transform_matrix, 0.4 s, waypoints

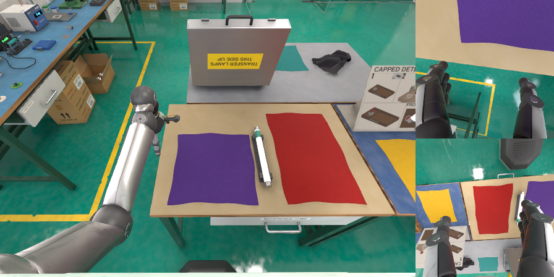R 389 -513 1234, 0 0 -100, 0 100 0, 126, tips 0 -75 145, 23 74 147, 0 74 147, -23 74 147. L 629 194 907, 17 1 -99, -99 0 -17, 126, tips 0 76 145, 23 -74 147, 0 -74 147, -23 -74 147. Base. Head 0 52. Camera 130 -2 1523, 62 0 -79, 0 -100 0
right matrix: -1.000 0.000 -0.003 0.389 0.000 1.000 0.002 -0.513 0.003 0.002 -1.000 1.234; gripper: 0.126; thumb: 0.000 -0.075 0.145; index: 0.023 0.074 0.147; middle: 0.000 0.074 0.147; ring: -0.023 0.074 0.147
left matrix: -0.002 -0.986 0.166 0.629 -1.000 0.003 0.005 0.194 -0.006 -0.166 -0.986 0.907; gripper: 0.126; thumb: 0.000 0.076 0.145; index: 0.023 -0.074 0.147; middle: 0.000 -0.074 0.147; ring: -0.023 -0.074 0.147
base: 0.000 0.000 0.000
head: -0.002 0.901

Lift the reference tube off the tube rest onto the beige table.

right matrix: -1.000 0.000 -0.001 0.392 0.000 1.000 0.001 -0.507 0.001 0.001 -1.000 1.228; gripper: 0.120; thumb: 0.000 -0.068 0.145; index: 0.023 0.067 0.147; middle: 0.000 0.067 0.147; ring: -0.023 0.067 0.147
left matrix: -0.002 -0.986 0.166 0.629 -1.000 0.003 0.005 0.193 -0.005 -0.166 -0.986 0.880; gripper: 0.120; thumb: 0.000 0.069 0.145; index: 0.023 -0.067 0.147; middle: 0.000 -0.067 0.147; ring: -0.023 -0.067 0.147
